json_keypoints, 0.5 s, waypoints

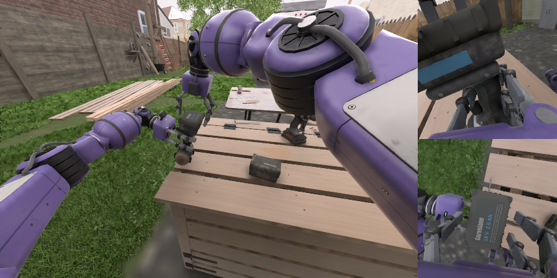R 724 194 1087, 10 22 -97, 2 -98 -22, 107. L 699 198 980, -8 -93 -35, -99 11 -8, 36. Camera 212 19 1307, 83 18 -52, 21 -98 0
{"right": {"points": [711.8, 167.4, 1203.9, 723.0, 255.4, 1101.3, 725.3, 131.9, 1073.7]}, "left": {"points": [707.6, 309.6, 1023.0, 670.7, 200.8, 978.2, 726.4, 194.6, 982.7]}}

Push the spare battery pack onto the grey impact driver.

{"right": {"points": [706.7, 105.9, 1247.0, 718.1, 193.9, 1144.4, 720.4, 70.4, 1116.8]}, "left": {"points": [699.8, 296.8, 1037.4, 686.8, 189.6, 980.2, 732.9, 192.5, 982.8]}}
